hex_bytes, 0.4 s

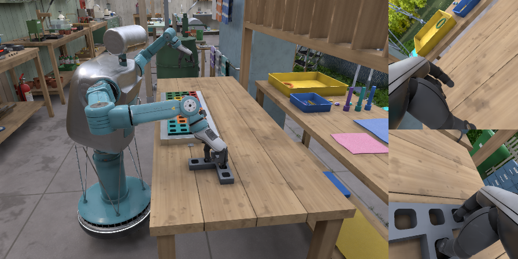R 69 514 763, -1 100 0, 79 1 -62, 17, tips 16 24 124, 16 69 125, 6 43 71. L -52 390 1735, 0 100 0, -100 0 -9, 50, tips 15 -2 125, 15 -91 126, 6 -44 74. Base. Camera 1380, 0 44 90, 100 1 0

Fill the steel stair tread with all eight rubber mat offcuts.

8307A35BC8027FD754FBF8088457DE8007C57E78018027CE8008008008008008007A9800800800800800800800800800800800800
